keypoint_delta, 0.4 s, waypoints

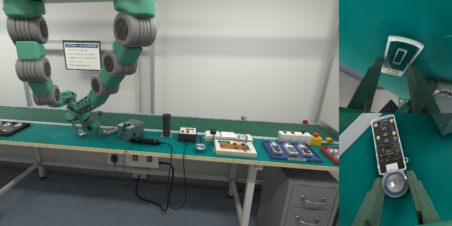R -430 587 1338, 40 80 45, 75 0 -66, 36. L -563 573 1324, 37 85 -37, 71 0 70, 40. Base. Camera 599, 1 31 95, 100 -2 0

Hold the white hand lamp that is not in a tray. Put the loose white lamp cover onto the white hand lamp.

R500500500527500476473500524 L518479516479501467478500497 B500500500
